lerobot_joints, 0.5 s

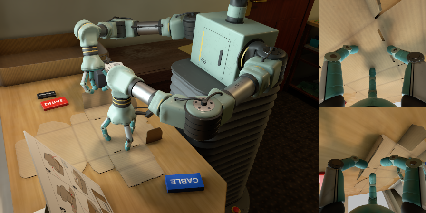R joints 74 46 -65 99 -119 106 106, 508 -191 906, 0 37 -93, 0 93 37, 36, tips 0 -21 129, 25 14 133, -25 14 132. L joints 83 22 -85 94 -133 112 126, 505 67 857, 0 -1 -100, 0 100 -1, 76, tips 0 46 146, 40 -23 146, -40 -24 146. Torso joints 302. Base. Camera 773 750 1482, -43 -71 -55, -88 48 6
{"right_j1.pos": 73.8, "right_j2.pos": 46.2, "right_j3.pos": -65.1, "right_j4.pos": 98.7, "right_j5.pos": -119.1, "right_j6.pos": 106.5, "right_j7.pos": 106.3, "right_grip.pos": 25, "right_thumb_x.pos": 0.0, "right_thumb_y.pos": -21.3, "right_thumb_z.pos": 128.5, "right_index_x.pos": 24.5, "right_index_y.pos": 13.9, "right_index_z.pos": 132.5, "right_middle_x.pos": -24.6, "right_middle_y.pos": 14.0, "right_middle_z.pos": 132.4, "left_j1.pos": 82.9, "left_j2.pos": 22.1, "left_j3.pos": -85.4, "left_j4.pos": 94.4, "left_j5.pos": -132.8, "left_j6.pos": 111.9, "left_j7.pos": 125.6, "left_grip.pos": 54, "left_thumb_x.pos": 0.0, "left_thumb_y.pos": 46.0, "left_thumb_z.pos": 146.2, "left_index_x.pos": 39.8, "left_index_y.pos": -22.8, "left_index_z.pos": 146.5, "left_middle_x.pos": -39.9, "left_middle_y.pos": -24.1, "left_middle_z.pos": 146.5, "t1.pos": 302.4, "forward.pos": 0.0, "left.pos": 0.0, "turn_left.pos": 0.0}

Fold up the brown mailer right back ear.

{"right_j1.pos": 79.9, "right_j2.pos": 46.6, "right_j3.pos": -70.2, "right_j4.pos": 98.8, "right_j5.pos": -122.7, "right_j6.pos": 112.2, "right_j7.pos": 104.3, "right_grip.pos": 29, "right_thumb_x.pos": 0.0, "right_thumb_y.pos": -27.8, "right_thumb_z.pos": 134.7, "right_index_x.pos": 24.7, "right_index_y.pos": 13.9, "right_index_z.pos": 132.5, "right_middle_x.pos": -24.6, "right_middle_y.pos": 14.7, "right_middle_z.pos": 132.2, "left_j1.pos": 82.4, "left_j2.pos": 21.7, "left_j3.pos": -86.1, "left_j4.pos": 94.2, "left_j5.pos": -133.5, "left_j6.pos": 111.7, "left_j7.pos": 126.0, "left_grip.pos": 55, "left_thumb_x.pos": 0.0, "left_thumb_y.pos": 46.0, "left_thumb_z.pos": 147.2, "left_index_x.pos": 39.8, "left_index_y.pos": -26.2, "left_index_z.pos": 147.6, "left_middle_x.pos": -40.5, "left_middle_y.pos": -25.5, "left_middle_z.pos": 146.8, "t1.pos": 302.1, "forward.pos": 0.0, "left.pos": -0.1, "turn_left.pos": 0.0}
